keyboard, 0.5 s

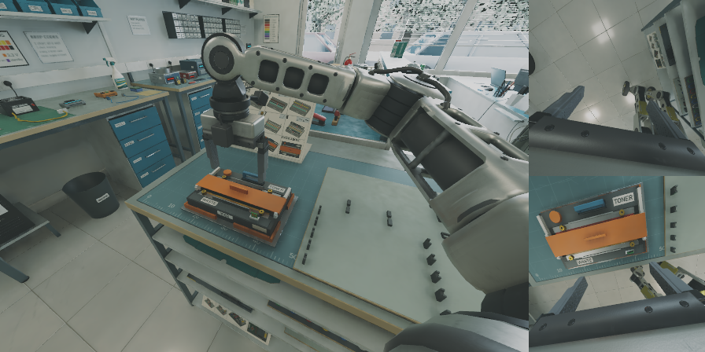R -60 235 338, 0 100 0, 91 1 -42, 110. L -478 206 14, 0 100 0, 91 0 42, 110. Base. Head -25 37. Camera 427, 0 60 80, 100 0 0

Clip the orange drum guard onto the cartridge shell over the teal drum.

R> d2 r6 s8
